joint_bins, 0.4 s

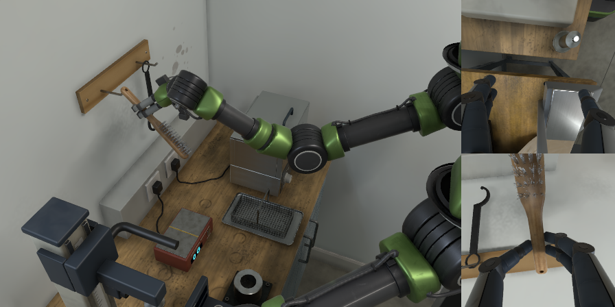R joints -22 58 69 128 89 114, 859 -40 492, 81 6 -59, -4 100 4, 14, tips 0 -15 144, 12 16 147, -12 16 146. L joints 42 64 23 -28 -116 -47, 530 684 204, 0 0 -100, -100 0 0, 126, tips 0 75 145, 12 -74 147, -12 -74 147. Torso joints 761. Camera 249 742 1166, 30 -69 -66, -92 -40 0

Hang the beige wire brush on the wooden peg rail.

128 129 123 128 125 131 0 128 128 128 128 128 128 128 128 128 128 128 127 128 128 128 255 128 128 128 128 128 128 128 128 128 128
